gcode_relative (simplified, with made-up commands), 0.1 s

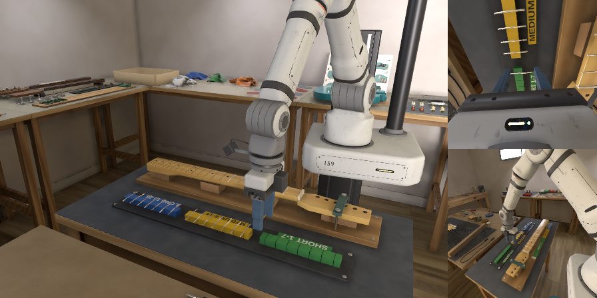R 546 -156 60, 0 0 -100, -99 14 0, 50. Base. Camera 1168 -18 456, -88 -32 -35, -35 94 0

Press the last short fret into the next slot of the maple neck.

G91 G1 X-16.1 Y-15.6 Z6.5 A0.2 B0.5 C0.0 S39.9
